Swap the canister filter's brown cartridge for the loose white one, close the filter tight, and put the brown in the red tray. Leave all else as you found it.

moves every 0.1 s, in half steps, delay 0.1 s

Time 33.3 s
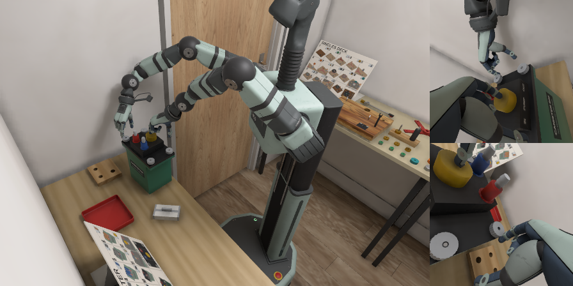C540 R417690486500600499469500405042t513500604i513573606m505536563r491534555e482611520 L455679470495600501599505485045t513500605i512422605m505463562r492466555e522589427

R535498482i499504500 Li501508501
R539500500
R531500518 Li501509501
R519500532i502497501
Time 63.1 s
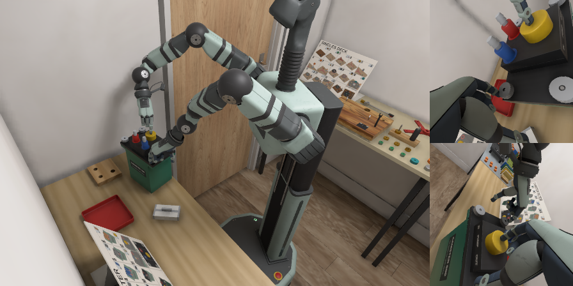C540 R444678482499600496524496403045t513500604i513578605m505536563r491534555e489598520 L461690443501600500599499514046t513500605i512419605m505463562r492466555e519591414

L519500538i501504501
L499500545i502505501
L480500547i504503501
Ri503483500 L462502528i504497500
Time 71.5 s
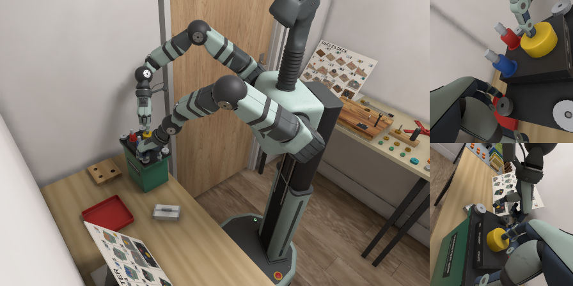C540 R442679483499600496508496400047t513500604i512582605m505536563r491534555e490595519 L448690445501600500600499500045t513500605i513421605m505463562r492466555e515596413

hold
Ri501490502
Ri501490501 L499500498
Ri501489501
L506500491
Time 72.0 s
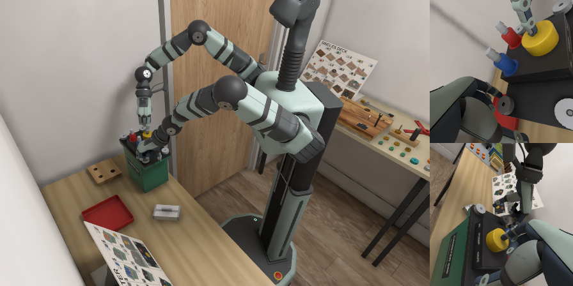C540 R442679483499600496508496400047t513500604i512581605m505536563r491534555e490595519 L448690444500600500600500500045t513500605i513421605m505463562r492466555e515596413

L524500479
Ri502489501 L535500476
L536500487
Ri502488501 L534500503
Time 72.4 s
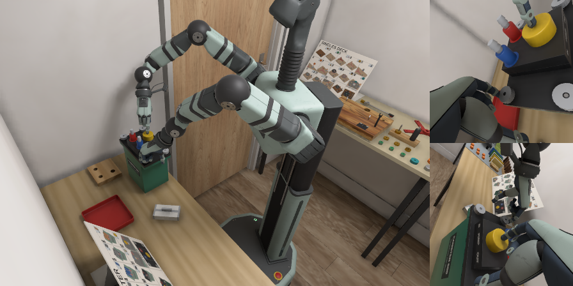C540 R442679483499600496508496400046t513500604i512580605m505536563r491534555e490595519 L452690441500600500600500500046t513500605i512420605m505463562r492466555e517593410

Ri501489502 L528500521i501503501
L514500534
L497500543i503503501e490510522
L480500540i504500500
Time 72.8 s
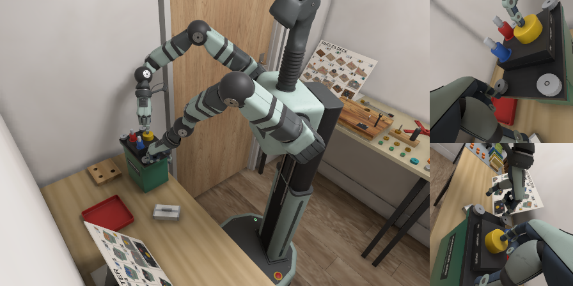C540 R442678482499600496508496400045t513500604i512578606m505536563r491534555e490595519 L458690442500600500600500501045t513500605i510423605m505463562r492466555e519591411

R500526508509500498500 L464502520
L459502498i502493499
Ri503488501 L467502475i501490499
L483500463i499492499
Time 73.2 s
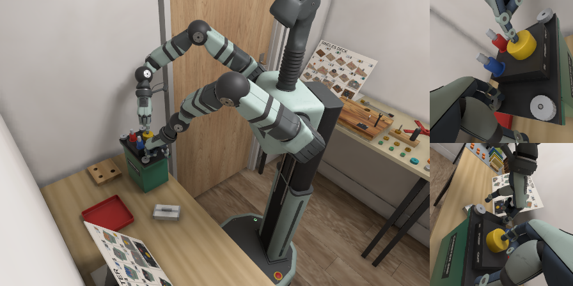C540 R442679483499600496508496400047t513500604i512581605m505536563r491534555e490595519 L453690448501600500600499499043t513500605i515427606m505463562r492466555e516594414

Ri502486501 L503500462
R503524503 L518498469
Ri501487501 L531498485i499502500
Ri501487501 L532500504i499502500
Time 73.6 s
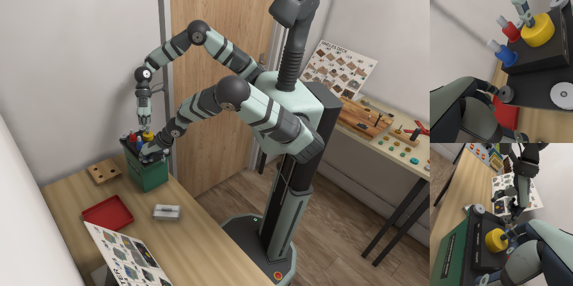C540 R442678482499600496508496400046t513500604i513579605m505536563r491534555e490595519 L453690441501600500600499500047t513500605i513418605m505463562r492466555e517593409

L525500523i499503501
L512500534
L494502540
L478502531i502498500
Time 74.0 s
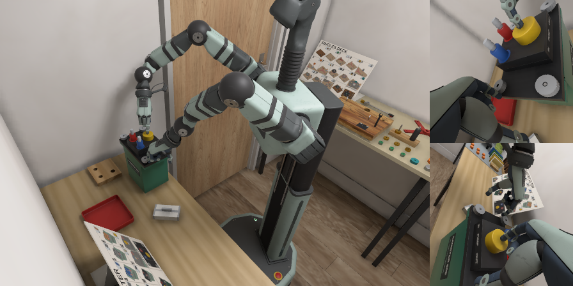C540 R442678482499600496508496400045t513500604i512578605m505536563r491534555e490595519 L459689444500600501600500500044t513500605i511423606m505463562r492466555e519591411

Ri502488501 L465500516
L462500495i501494499
L471502476i500494499
L486500464i499497499
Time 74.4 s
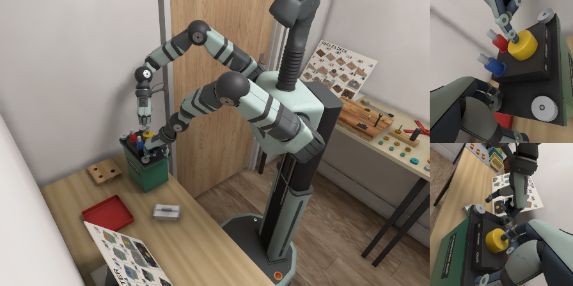C540 R442679483499600496508496400046t513500604i513580605m505536563r491534555e490595519 L453690448501600500600499499045t513500605i514422606m505463562r492466555e517594414

Ri501486501 L503500464i498500499
Ri501486501 L518500471
L528500486i499503500
L532500504i500503500
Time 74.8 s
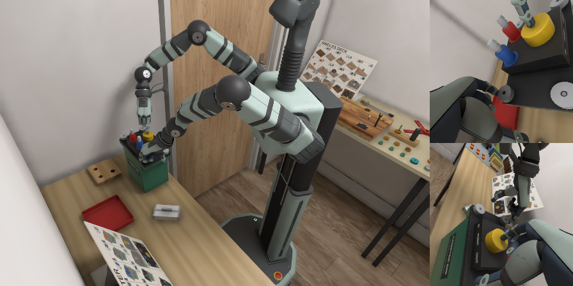C540 R442679482499600496509496400046t513500604i513579605m505536563r491534555e490595519 L453690441501600500600499500047t513500605i512418604m505463562r492466555e518593409

Ri502486502 L526500521
L513500532i501502501
L494500540
Ri502487501 L478502531
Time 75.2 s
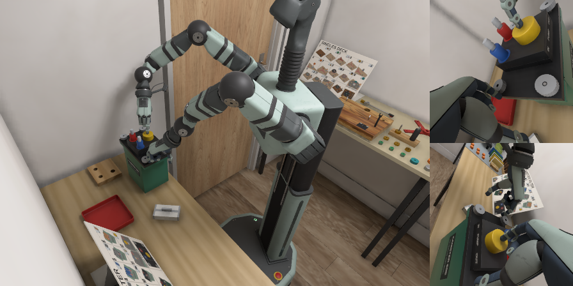C540 R442678482499600496508496400045t513500604i512578606m505536563r491534555e490595519 L459690443500600500600500500044t513500605i511425605m505463562r492466555e519591411

Ri502487501 L465502516i501496500
L462500495i500494500
L471500474i499494499
L486502464
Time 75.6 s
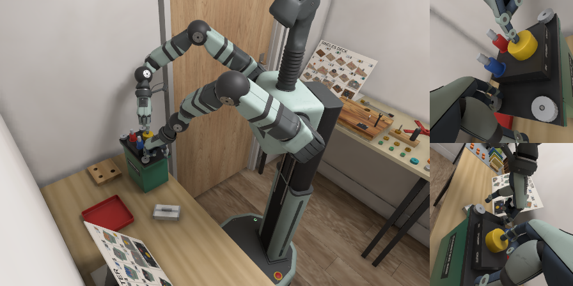C540 R442678483499600496508496400046t513500604i513580606m505536563r491534555e490595519 L453689448501600500600499499045t513500605i514422606m505463562r492466555e517594415

Ri501485501 L503500464
L518500471i499502500
Ri501486500 L528500486
L532500504i500503501
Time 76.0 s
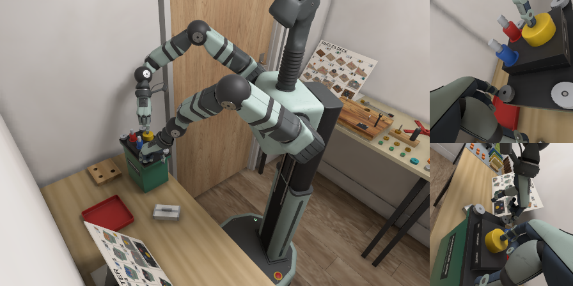C540 R442678482499600496508496400045t513500604i513579606m505536563r491534555e490595519 L453690440501600500600499500047t513500605i512418605m505463562r492466555e518593410

L526500521
L513502532i501502500
L495502538
Ri502488501 L477500533
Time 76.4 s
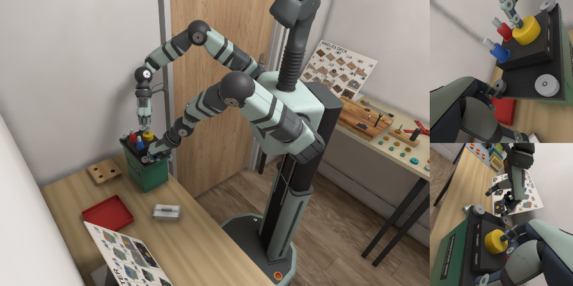C540 R442678482499600496508496400045t513500604i512577605m505536563r491534555e490595519 L458690443500600500600500500044t513500605i512424606m505463562r492466555e519591411

L465500516i501494500
L458500496
L457502475i499494499
Ri502486502 L467502469i498497499
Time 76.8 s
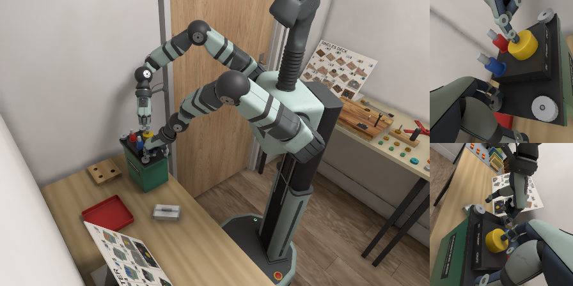C540 R442679483499600496508496400046t513500604i513580605m505536563r491534555e490595519 L451690447501600500600499499045t513500605i514421606m505463562r492466555e516595414

L484500482i499500500
Ri501486502
Ri501487501 L500500502i500502501
hold
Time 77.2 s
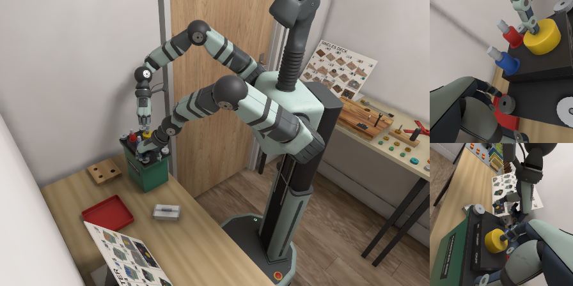C540 R442678482499600496508496400045t513500604i513578606m505536563r491534555e491595519 L448690443501600500600499499046t513500605i513420605m505463562r492466555e516595413

L503494505i500501500
L510484509e507492498
L525478523
L545482542
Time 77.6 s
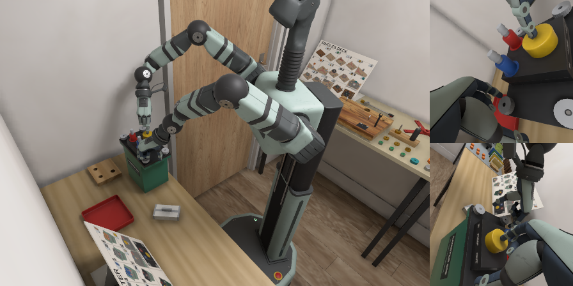C540 R442678482499600496509496400045t513500604i513578606m505536563r491534555e491595519 L449688445501600500600499499045t513500605i513422606m505463562r492466555e517594413

L560494556500502502500
L563506561
L552516548
L527526525
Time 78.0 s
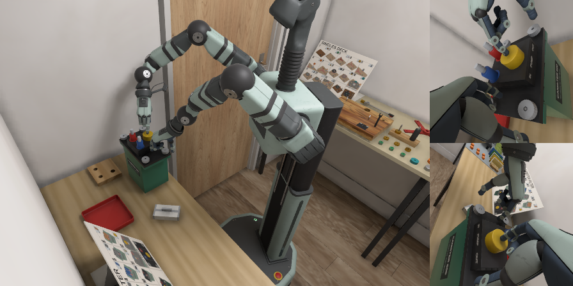C540 R442678482499600496508496400045t513500604i512578606m505536563r491534555e491595519 L461686456499600500600501499045t513500605i513421606m505463562r492466555e520590419

L508526508
L500516500
hold
hold
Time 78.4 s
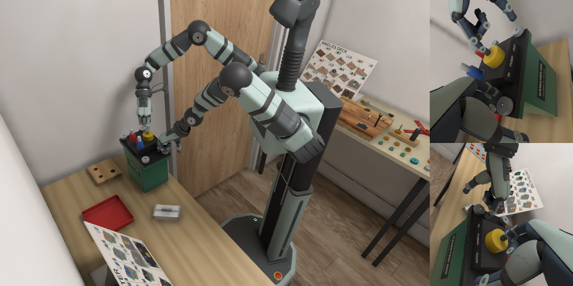C540 R442678482499600496509496400046t513500604i513579605m505536563r491534555e490595519 L465691459500600500600500499045t513500605i513421606m505463562r492466555e519591423

Ri501487500
hold
hold
L498500500
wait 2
Ri502487502 L514502487
L529502474
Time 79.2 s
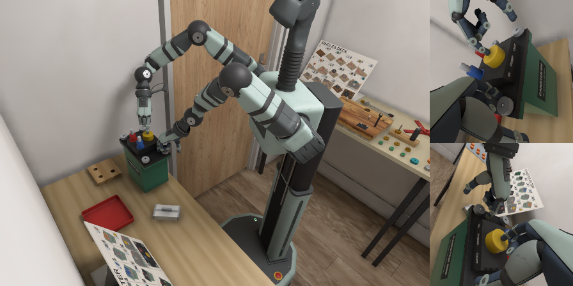C540 R442679482499600496509496400046t513500604i512579605m505536563r491534555e490595519 L465691459499600500600501499045t513500605i513421606m505463562r492466555e519591423

Ri502486502 L536500480
L536502495
L534502513i500506501
L527500532i502508502
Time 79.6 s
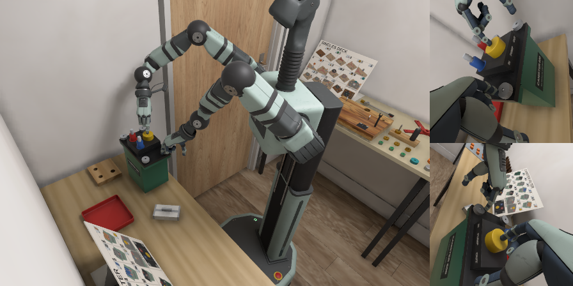C540 R442678482499600496509496400045t513500604i513578606m505536563r491534555e491595519 L471691455499600500600501499048t513500605i511416604m505463562r492466555e521589421

L508500543i504508502
Ri501489501 L489500551i505507501
Ri501491500 L469502540
Ri501492500 L457502516i503493500
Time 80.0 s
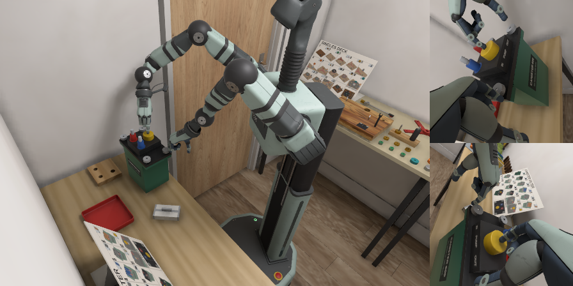C540 R443678482499600496508496400044t513500604i512575606m505536563r491534555e490595519 L474691461499600500600501500040t513500605i512431606m505463562r492466555e522589426

L462502488i501489500
Ri502488501 L475502467i500488499
L494500459500500500500i500492499
Ri501486501 L512500462i498496499
